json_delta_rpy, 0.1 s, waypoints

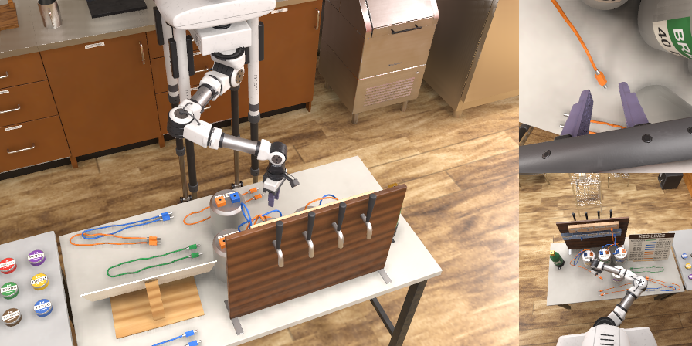R 707 16 878, 7 -7 -100, 69 -72 10, 35. Base. Camera 2011 -556 2450, -66 26 -71, 36 93 1

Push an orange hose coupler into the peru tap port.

{"arm": {"position": {"x": -23.0, "y": -17.4, "z": -54.0}, "rotation": {"roll": -3.8, "pitch": 10.9, "yaw": 12.5}}, "base": {"forward": -0.3, "left": 0.1, "turn_left": 0.0}}
